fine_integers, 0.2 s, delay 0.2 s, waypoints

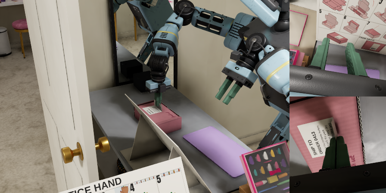R 516 -321 94, 2 -2 -100, -100 -8 -2, 0. L 501 170 335, 64 3 -77, 4 -100 0, 30. Base. Camera 1144 1046 875, -34 -83 -44, -92 39 -3
51589,-32080,9350,23094,-21245,436,18,50102,16956,33534,-29359,-607,-10614,3039,0,0,0

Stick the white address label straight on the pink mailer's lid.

51607,-32100,9378,23125,-21300,587,1218,50091,16980,33551,-29333,-616,-10714,3039,4,13,-1
